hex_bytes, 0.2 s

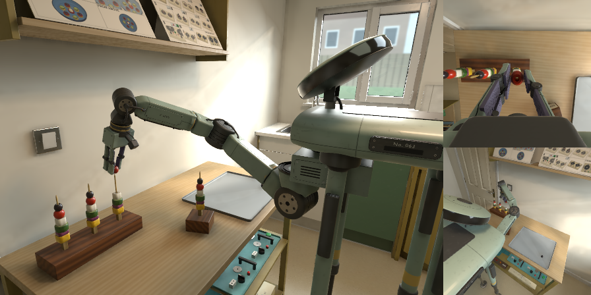R -376 314 879, -30 94 18, 51 0 86, 26. Base. Camera 574, 0 27 96, 100 -1 0

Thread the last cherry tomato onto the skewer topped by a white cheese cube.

7BD7FD8C5800800800CDC800800800
